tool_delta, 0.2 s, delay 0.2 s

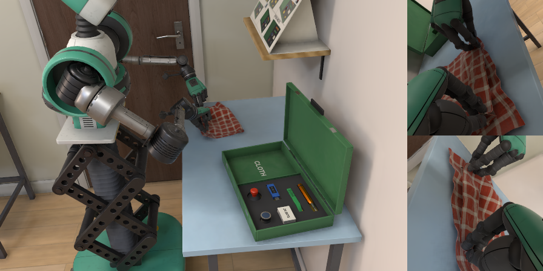R -54 831 1330, 34 94 6, 23 -14 96, 0, tips 14 42 124, 24 50 125, 6 52 126, -10 43 56, -22 42 51. L -77 821 1503, 20 98 -4, -34 10 94, 0, tips 15 -39 125, 23 -53 126, 7 -53 126, -10 -43 56, -22 -42 51. Base. Camera 855, -4 54 84, 100 7 0

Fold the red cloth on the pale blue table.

R500499502499512480500t504520491i497490496m499488493r500500500l501500500 L501502508496510483500t503474489i497514494m498513493r500500500l500500500 B500500500
